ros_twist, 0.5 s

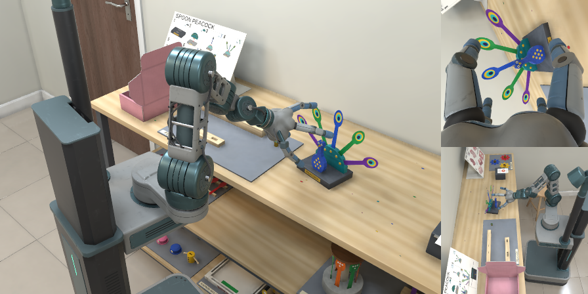R 511 -153 172, 82 -24 -52, -1 90 -44, 160, tips 0 -93 157, 94 0 157, 0 94 158, -93 0 157. Base. Camera -448 -992 973, 50 66 -56, 80 -60 -1

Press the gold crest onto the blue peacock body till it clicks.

twist: {linear: {x: -0.002, y: 0.071, z: -0.037}, angular: {x: 0.13, y: 0.36, z: -0.02}}
gripper: {position: 0.125}
thumb: {thumb_x: 0.000, thumb_y: 0.041, thumb_z: 0.001}
index: {index_x: -0.040, index_y: 0.000, index_z: 0.000}
middle: {middle_x: 0.000, middle_y: -0.038, middle_z: 0.001}
ring: {ring_x: 0.038, ring_y: 0.000, ring_z: 0.000}
cmd_vel: {linear: {x: 0.000, y: 0.000}, angular: {z: 0.000}}
